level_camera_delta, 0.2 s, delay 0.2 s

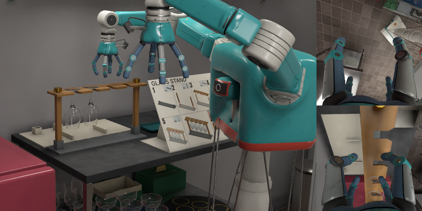R -193 370 2107, 0 100 0, -10 0 -100, 72, tips 0 -43 123, 43 0 123, 0 43 123, -43 0 123. L 2 221 1259, 0 100 0, -19 0 98, 126, tips 0 73 123, 73 0 123, 0 -73 123, -73 0 123. Base. Camera 656, 1 23 97, 100 -3 0

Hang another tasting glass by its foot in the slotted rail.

R570506589500496500501t500500500i500500500m500501500r500500500 L500500500500500500500 B500500500
